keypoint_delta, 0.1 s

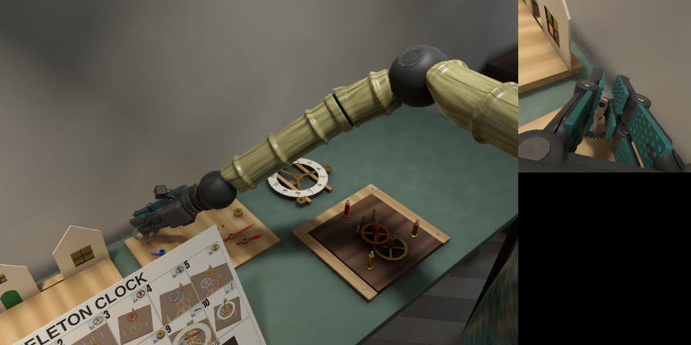R -304 823 806, -84 53 11, 13 0 99, 13. Base. Camera 918, -2 64 77, 100 3 0

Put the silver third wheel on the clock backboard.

R528474500502501507500501494 B500500500
